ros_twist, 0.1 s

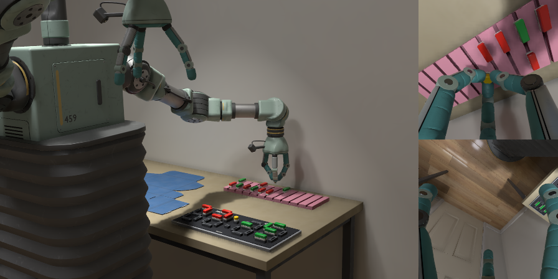R 382 -65 507, 0 0 -100, 0 100 0, 142, tips 0 -82 147, 71 41 147, -71 41 147. L 216 746 70, 0 0 -100, -100 9 0, 6, tips 0 11 144, 10 -7 145, -8 -6 145. Base. Camera 1074 -831 590, -57 79 -21, 81 58 -3

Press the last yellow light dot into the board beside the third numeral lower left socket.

right_twist: {linear: {x: -0.004, y: -0.001, z: 0.001}, angular: {x: 0.00, y: 0.00, z: 0.00}}
right_gripper: {position: 0.142}
right_thumb: {thumb_x: 0.000, thumb_y: 0.000, thumb_z: 0.000}
right_index: {index_x: 0.000, index_y: 0.000, index_z: 0.000}
right_middle: {middle_x: 0.000, middle_y: 0.000, middle_z: 0.000}
left_twist: {linear: {x: 0.025, y: -0.262, z: 0.002}, angular: {x: 0.00, y: 0.00, z: 0.00}}
left_gripper: {position: 0.045}
left_thumb: {thumb_x: 0.000, thumb_y: 0.000, thumb_z: 0.000}
left_index: {index_x: 0.000, index_y: 0.000, index_z: 0.000}
left_middle: {middle_x: 0.000, middle_y: 0.000, middle_z: 0.000}
cmd_vel: {linear: {x: 0.000, y: 0.000}, angular: {z: 0.00}}
